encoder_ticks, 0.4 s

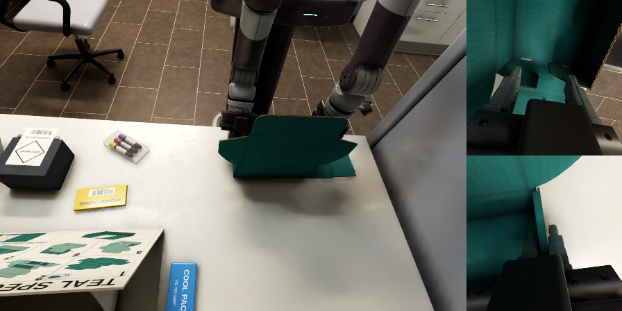R joints -14 59 25 103 15 -46 -5, 484 -123 38, 62 -3 -79, 6 -99 9, 16. L joints -11 49 21 91 15 17 -90, 461 96 81, 3 -8 -100, -100 -6 -2, 66. Torso joints 751. Base. Camera 872 -184 607, -56 8 -83, 0 99 10
1885,2722,2337,3221,2220,1529,1991,16,1926,2610,2289,3079,2214,2243,1026,66,751,0,0,2048

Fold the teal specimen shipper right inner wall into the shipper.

1885,2739,2339,3207,2223,1523,1988,14,1925,2622,2294,3073,2219,2237,1021,67,750,0,0,2048
